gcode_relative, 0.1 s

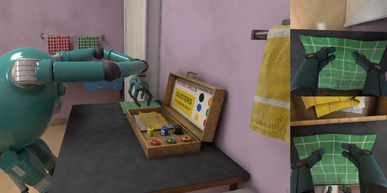R 612 29 51, 0 1 -100, -100 -1 0, 41, tips 0 -44 145, 12 14 146, -12 15 146. L 610 214 47, -2 0 -100, 100 0 -2, 42, tips 0 44 146, 12 -15 147, -12 -15 146. Base. Camera 343 -1138 413, 23 94 -25, 97 -24 2

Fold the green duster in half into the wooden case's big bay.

T1 G91 G1 X-0.9 Y-1.0 Z-5.9 A0.0 B0.0 C0.0 S41.6
T2 G91 G1 X-0.7 Y0.5 Z-6.3 A0.0 B0.0 C0.0 S41.9
